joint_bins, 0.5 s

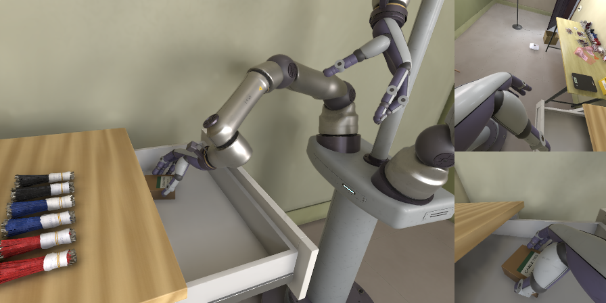R joints -26 74 56 98 -70 -17, 693 -44 799, 65 0 -76, 9 -99 8, 80, tips 17 4 137, 27 95 138, 6 105 139, -16 99 134. L joints -32 -2 103 130 -91 -9, 359 237 1138, 69 -2 -73, 42 -80 42, 106, tips 17 12 136, 28 -115 137, 5 -116 138, -18 -116 134. Camera 775 694 1284, -31 -83 -46, -95 31 7

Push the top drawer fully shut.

117 92 162 135 120 127 255 128 118 126 129 139 128 128 134 127 127 138 128 107 167 182 104 170 170 255 128 128 128 128 128 128 128 128 128 128 128 128
